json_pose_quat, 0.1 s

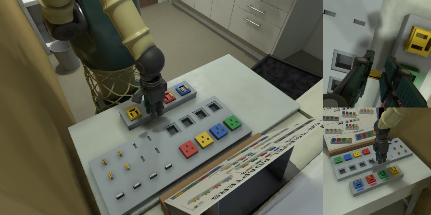R 633 -95 101, 0 -1 -100, -100 4 0, 21. Camera 1062 -315 705, -55 32 -77, 55 84 -4
{"arm": {"position": [0.633, -0.095, 0.101], "rotation": [0.004, 0.694, -0.720, 0.003], "gripper": 0.021}}

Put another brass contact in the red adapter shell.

{"arm": {"position": [0.600, -0.053, 0.100], "rotation": [0.003, 0.694, -0.720, -0.001], "gripper": 0.000}}
